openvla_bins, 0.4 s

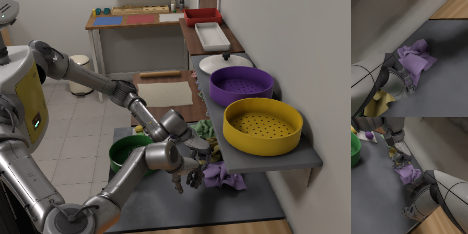R 34 233 1154, 2 84 53, 71 -39 59, 30, tips 15 28 134, 25 74 135, 6 74 135, -11 74 131. L 101 201 1367, 3 84 54, -99 -3 11, 0, tips 17 -41 133, 18 -60 134, 7 -48 71, -11 -45 63. Base. Camera 919, -3 -84 -54

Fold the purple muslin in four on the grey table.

128 128 128 128 128 128 73 128 128 128 128 128 128 128 128 128 128 128 128 120 128 129 128 128 128 0 128 130 129 128 126 129 127 128 131 128 129 130 128 128 128
